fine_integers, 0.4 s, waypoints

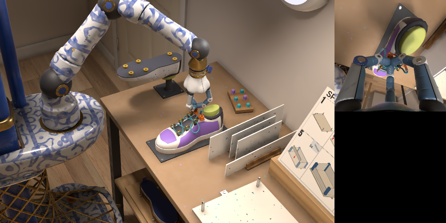R 507 -214 128, 1 0 -100, 6 -100 0, 0, tips 0 -8 132, 7 5 133, -7 4 133. Base. Camera -218 -1453 1313, 34 69 -65, 90 -43 2
50721,-21366,12764,31363,904,157,25,0,-775,13223,735,464,13273,-675,418,13265,0,0,0

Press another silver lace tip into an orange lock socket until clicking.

50685,-21447,12726,31372,905,106,247,0,-1480,13243,1234,753,13187,-1269,709,13181,4,2,0
